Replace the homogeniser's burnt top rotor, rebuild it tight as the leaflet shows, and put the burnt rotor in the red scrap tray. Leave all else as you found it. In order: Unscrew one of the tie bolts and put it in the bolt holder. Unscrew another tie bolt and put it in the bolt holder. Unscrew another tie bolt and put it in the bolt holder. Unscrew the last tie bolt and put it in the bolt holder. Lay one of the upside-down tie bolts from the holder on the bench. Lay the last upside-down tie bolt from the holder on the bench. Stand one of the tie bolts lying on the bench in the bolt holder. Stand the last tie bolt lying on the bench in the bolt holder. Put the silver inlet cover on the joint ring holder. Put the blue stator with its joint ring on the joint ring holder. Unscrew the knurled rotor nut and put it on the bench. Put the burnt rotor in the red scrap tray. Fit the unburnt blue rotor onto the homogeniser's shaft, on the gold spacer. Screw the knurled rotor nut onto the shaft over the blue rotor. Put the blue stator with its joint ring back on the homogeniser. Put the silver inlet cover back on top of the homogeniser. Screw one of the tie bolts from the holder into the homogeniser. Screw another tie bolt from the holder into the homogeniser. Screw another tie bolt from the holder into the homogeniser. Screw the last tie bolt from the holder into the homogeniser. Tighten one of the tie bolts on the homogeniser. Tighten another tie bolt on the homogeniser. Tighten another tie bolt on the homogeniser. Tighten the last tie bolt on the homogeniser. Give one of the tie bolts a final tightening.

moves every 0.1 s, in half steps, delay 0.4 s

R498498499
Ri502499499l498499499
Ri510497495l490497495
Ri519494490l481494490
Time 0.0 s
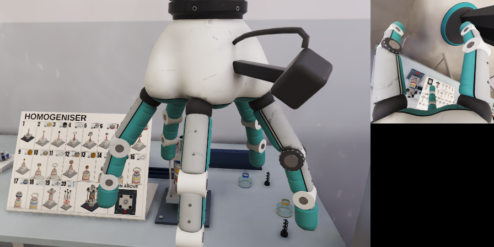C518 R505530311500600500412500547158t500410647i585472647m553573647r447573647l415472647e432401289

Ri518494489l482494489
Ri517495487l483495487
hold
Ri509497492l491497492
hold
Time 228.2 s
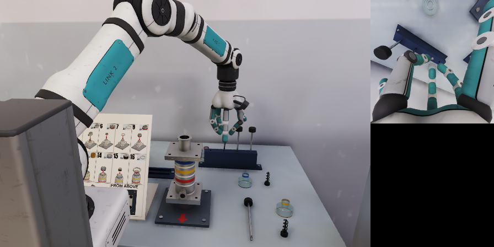C518 R536584487500600500411500545024t500480646i613463629m512516646r488516646l388464629e479488410

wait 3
R499512497
R498524499
R499530502
R500528504
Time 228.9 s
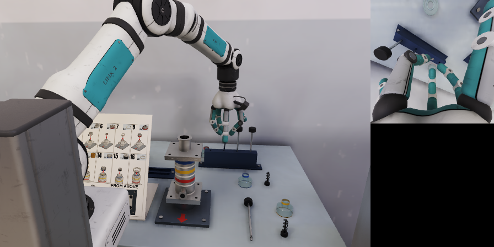C518 R536585487500600500411500545024t500480646i613463629m512516646r488516646l388464629e479487410

R500524504
R500518504
R500510504
hold
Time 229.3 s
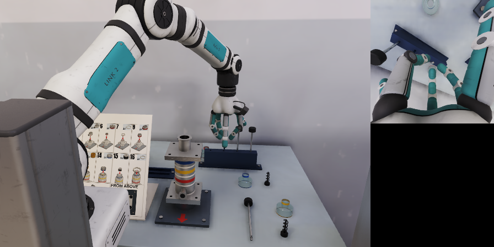C518 R536590488500600500411500545024t500480646i613463629m512516646r488516646l388464629e480489411

hold
hold
hold
hold
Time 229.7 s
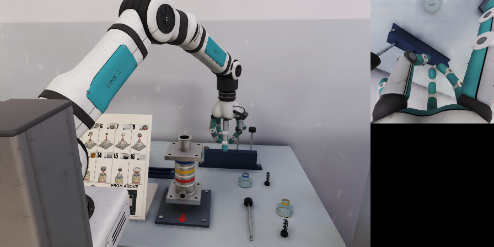C518 R536594489500600500411500545024t500480646i613463629m512516646r488516646l388464629e481491413

Rt500501500m499499500r501499500
Rt500505500m497496500r503496500
hold
Rt500505500m497496500r503496500
Rt500505500m497496500r503496500
Rt500505500m497496500r503496500
Rt500505500m497496500r503496500
Rt500505500m497496500r503495500
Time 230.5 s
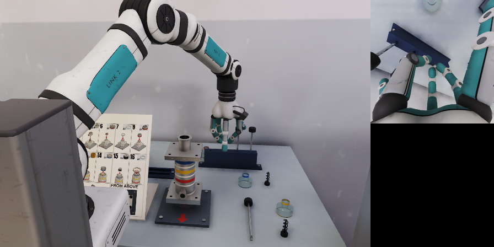C518 R536593489500600500411500545015t500485646i613463629m509512647r491513647l388464629e481491413

Rt500505500m496495500r501498499
Rt500500499m495494502r501499499
Rt500505496i499500501m496495496r505495496l501500501
Rt500509494i495502505m494493493r507491495l503501503
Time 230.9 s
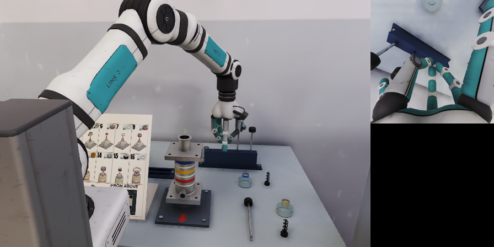C518 R536593489500600500411500545006t500490647i613463629m507509648r493509648l388464629e481491413

Rt500511494i494502505m494494492r507491494l506502505
R499488497i493502506r506492495l506502505
R499474497t500509495i494502505l506502505
R499456497i494502505l506502505
